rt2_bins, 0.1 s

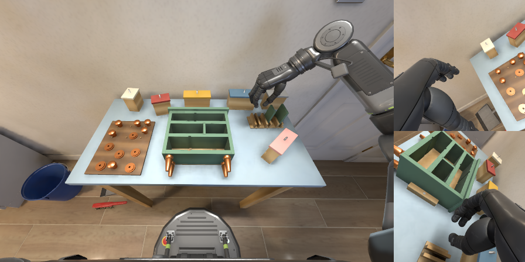R 504 -234 146, -1 1 -100, 1 100 1, 18, tips 15 30 125, 24 63 125, 6 64 126, -10 41 66, -22 39 59. L 328 419 367, 0 0 -100, -100 0 0, 96, tips 15 12 123, 21 -106 124, 4 -106 125, -13 -107 122, -28 -104 102. Base. Head 0 46. Camera 132 1 469, 60 0 -80, 0 -100 0

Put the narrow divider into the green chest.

0 134 112 128 127 128 129 206 128 128 128 128 128 128 128 128 128 128 128 128 128 128 128 128 128 128 128 128 128 0 128 128 128 128 128 128 128 128 128 128 128 128 128 128 128 128 128 128 128 128
